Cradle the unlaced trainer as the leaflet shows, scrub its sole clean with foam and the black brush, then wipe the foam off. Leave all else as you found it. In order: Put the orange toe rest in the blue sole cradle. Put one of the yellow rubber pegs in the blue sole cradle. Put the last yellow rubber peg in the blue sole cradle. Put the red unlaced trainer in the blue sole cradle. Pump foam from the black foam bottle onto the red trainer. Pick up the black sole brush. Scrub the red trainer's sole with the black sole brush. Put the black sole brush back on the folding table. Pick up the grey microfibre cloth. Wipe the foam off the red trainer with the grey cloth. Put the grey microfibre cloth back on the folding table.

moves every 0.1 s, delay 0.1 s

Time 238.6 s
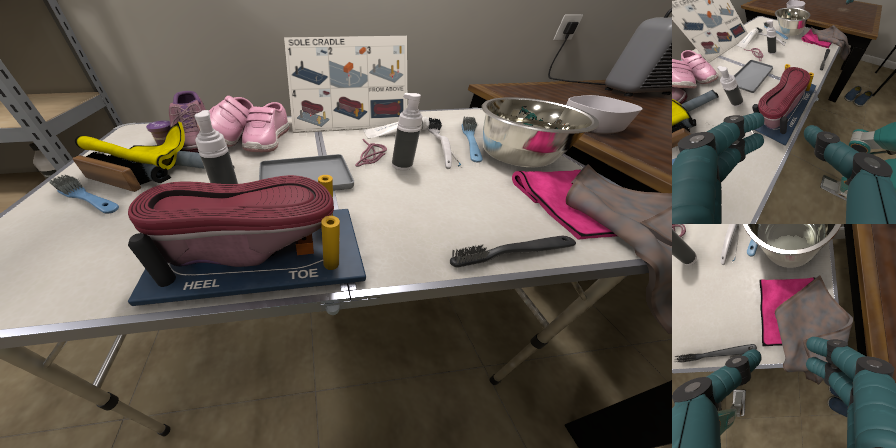C541 R612518317495591542599501511045t500468646i512530647m488530647e631427231 L415504282569557544553502415040t500529646i512472647m488472646e367496186 E494541

hold
hold
hold
hold
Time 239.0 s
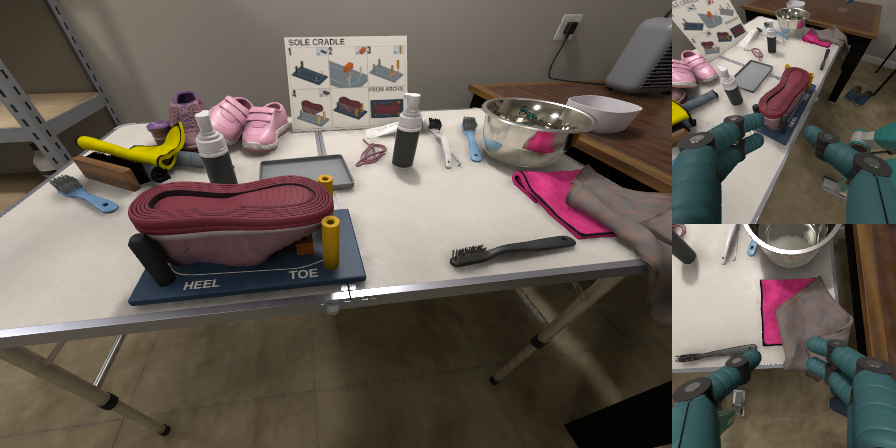C541 R612518318495591542599501511045t500468646i512530647m488530647e631427231 L415504282569557544553502415040t500529646i512472647m488472646e367496186 E494541

hold
hold
hold
hold
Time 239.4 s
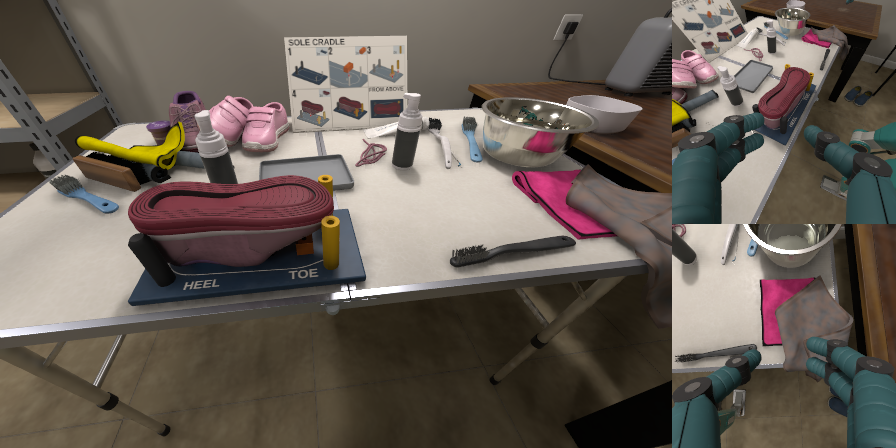C541 R612518318495591542599501511045t500468646i512530647m488530647e631427231 L415504282569557544553502415040t500529646i512472647m488472646e367496186 E494541

hold
hold
hold
hold
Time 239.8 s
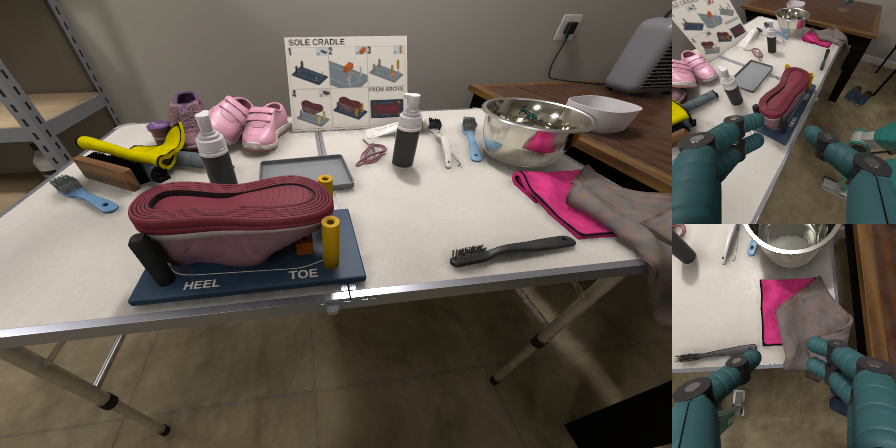C541 R612518318495591542599501511045t500468646i512530647m488530647e631427231 L415504282569557544553502415040t500529646i512472647m488472646e367496186 E494541

hold
hold
hold
hold
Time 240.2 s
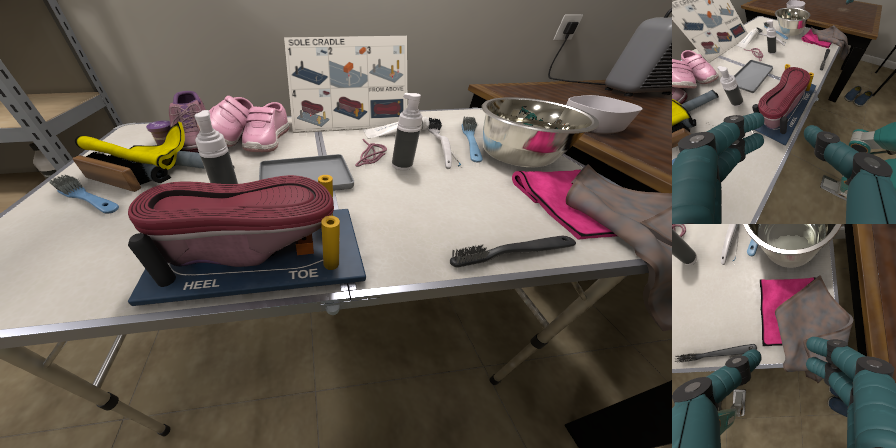C541 R612518318495591541599501511045t500468646i512530647m488530647e631427231 L415504282569557544553502415040t500529646i512472647m488472646e367496186 E494541

hold
hold
hold
hold
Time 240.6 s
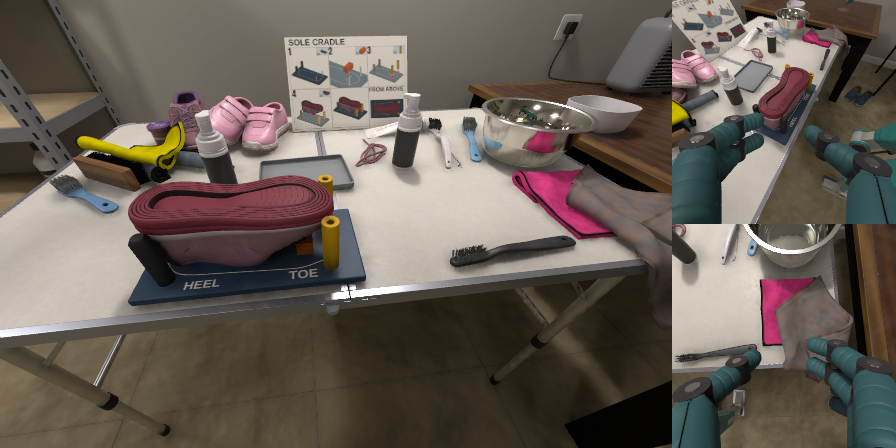C541 R612518318495591541599501511045t500468646i512530647m488530647e631427231 L415504282569557544553502415040t500529646i512472647m488472646e367496186 E494541

done
